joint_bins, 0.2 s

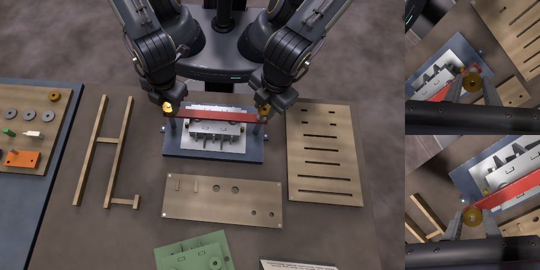R joints -9 19 14 108 -26 63 -119, 396 -128 139, 0 0 -100, 42 91 0, 35. L joints -2 18 24 107 -27 68 173, 395 131 161, 0 0 -100, 71 71 0, 34. Torso joints 484. Base. Camera 765 11 801, -40 -5 -91, -10 100 -2

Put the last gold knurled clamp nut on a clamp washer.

128 128 128 128 128 128 128 1 122 129 120 130 129 123 127 1 128 128 128 128
